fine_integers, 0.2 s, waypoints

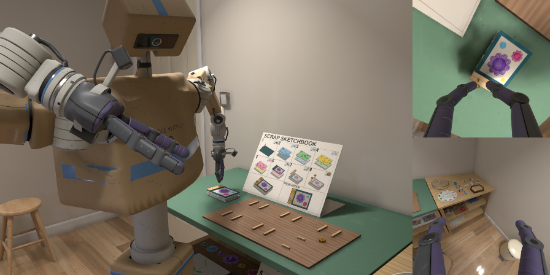R 317 -411 482, 80 28 -53, 40 -91 14, 126, tips 0 -74 146, 0 74 147. L -54 691 71, 2 0 -100, 9 -100 0, 16, tips 0 17 146, 0 -16 147. Base. Camera 530 -805 597, -39 90 -20, 92 39 -3
31689,-41104,48185,-25956,-6522,-14806,12610,0,-7439,14612,0,7365,14673,-5412,69113,7132,31365,1479,260,1597,0,1680,14619,0,-1578,14668,0,0,0

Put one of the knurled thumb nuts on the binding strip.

31657,-41096,48193,-25952,-6516,-14799,12610,0,-7436,14613,0,7360,14675,-3480,68203,7110,31243,-662,795,2244,0,2045,14619,0,-1879,14667,2,-2,0
